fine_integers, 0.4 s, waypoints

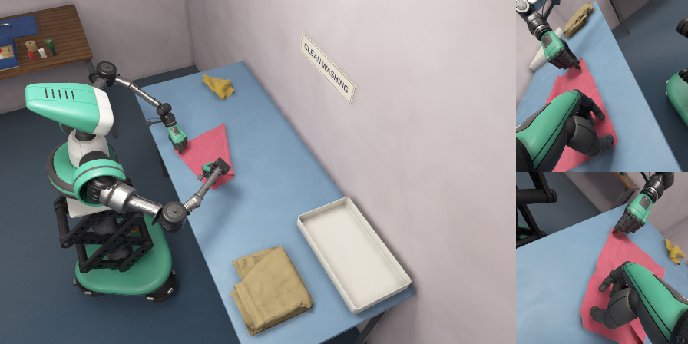R 506 -127 819, 1 -1 -100, -19 98 -1, 17, tips 15 25 124, 15 70 125, 6 43 74, -10 40 66, -22 39 59. L 427 131 815, 1 0 -100, -22 98 0, 17, tips 15 -24 124, 15 -69 125, 7 -44 75, -10 -40 66, -22 -39 59. Base. Camera 190 -1274 2320, 28 57 -77, 91 -42 2
50623,-12675,81918,-3004,31230,-185,1693,1473,2453,12412,1542,6964,12515,640,4327,7384,-991,4011,6578,-2153,3914,5936,42738,13105,81497,-3415,31173,19,1688,1467,-2444,12448,1497,-6883,12521,665,-4380,7466,-979,-4047,6598,-2169,-3929,5927,0,0,0

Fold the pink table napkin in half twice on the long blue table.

50273,-13328,81867,-3007,31233,-186,1720,1470,2383,12440,1533,6970,12517,631,4284,7413,-995,4006,6574,-2134,3920,5936,42719,13163,81277,-3419,31191,73,1706,1495,-2438,12454,1534,-6930,12550,662,-4378,7473,-982,-4059,6558,-2121,-3936,5883,-15,0,1
